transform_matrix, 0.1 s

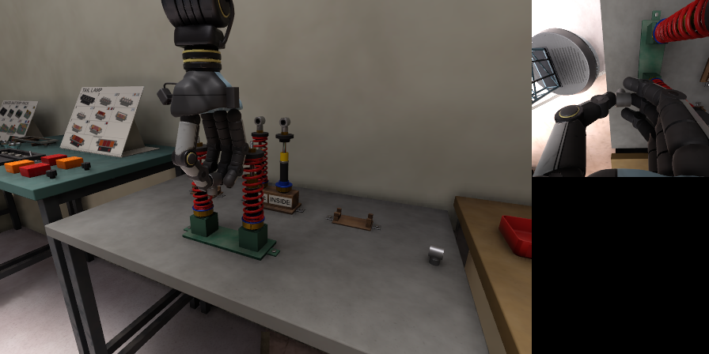R 538 21 199, 1 0 -100, 99 -15 1, 18, tips 0 -18 174, 30 13 176, 0 24 179, -30 13 175. Camera 141 -244 343, 89 35 -30, 37 -93 0
matrix: 0.153 0.988 0.006 0.538 0.988 -0.153 -0.001 0.021 0.000 0.006 -1.000 0.199; gripper: 0.018; thumb: 0.000 -0.018 0.174; index: 0.030 0.013 0.176; middle: 0.000 0.024 0.179; ring: -0.030 0.013 0.175

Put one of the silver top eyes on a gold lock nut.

matrix: 0.101 0.995 0.003 0.560 0.995 -0.101 -0.009 0.013 -0.008 0.004 -1.000 0.257; gripper: 0.003; thumb: 0.000 -0.010 0.171; middle: 0.000 0.009 0.174
